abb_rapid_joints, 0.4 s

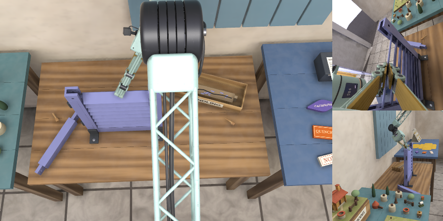R joints 11 55 84 30 87 88, 741 38 362, -51 61 -61, 69 -12 -71, 5. Torso joints 209. Camera 215 -14 1428, 36 -8 -93, -22 -98 0
MoveAbsJ [10.6,55.0,84.1,30.0,86.9,87.8], vmax, fine, tool0;
g_MoveTo 4.8;
Set_torso [209.2];

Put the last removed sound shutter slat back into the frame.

g_MoveTo 16.0;
